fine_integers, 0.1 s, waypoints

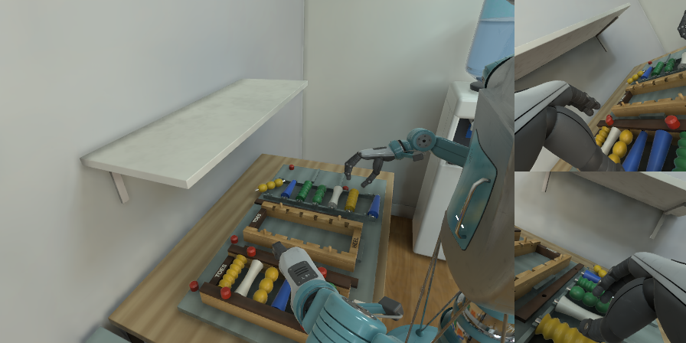R 374 -206 115, 33 38 -86, 94 -2 35, 36, tips 15 21 124, 21 72 125, 4 72 125. L 420 283 171, 20 -39 -90, -70 59 -41, 96, tips 15 12 123, 21 -106 124, 4 -106 125. Base. Camera 315 623 618, 39 -77 -50, -91 -42 -6
37405,-20625,11485,-20772,-21828,-8146,3552,1503,2144,12450,2104,7198,12548,419,7195,12495,42003,28287,17073,-12324,27810,-7014,9600,1515,1196,12310,2121,-10564,12425,406,-10617,12530,0,0,0

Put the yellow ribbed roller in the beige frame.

37377,-19338,7646,-21342,-22447,-7080,3529,1517,2118,12453,2102,7119,12567,419,7142,12539,41997,28258,17043,-12445,27815,-7031,9600,1514,1192,12312,2123,-10561,12426,406,-10614,12531,34,3,0
